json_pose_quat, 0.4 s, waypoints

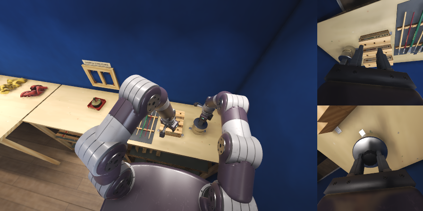R 550 -199 881, 0 0 -100, 92 -40 0, 38. L 404 20 971, 22 -11 -97, 43 90 -1, 40. Base. Head 12 50. Camera 19 15 1643, 63 14 -77, 21 -98 0
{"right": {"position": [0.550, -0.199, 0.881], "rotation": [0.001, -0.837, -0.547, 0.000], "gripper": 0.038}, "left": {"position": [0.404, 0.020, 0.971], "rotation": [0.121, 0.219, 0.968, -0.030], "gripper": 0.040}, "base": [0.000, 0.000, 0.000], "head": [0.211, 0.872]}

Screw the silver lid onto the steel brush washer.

{"right": {"position": [0.548, -0.198, 0.880], "rotation": [0.001, -0.987, -0.164, -0.001], "gripper": 0.000}, "left": {"gripper": 0.039}}
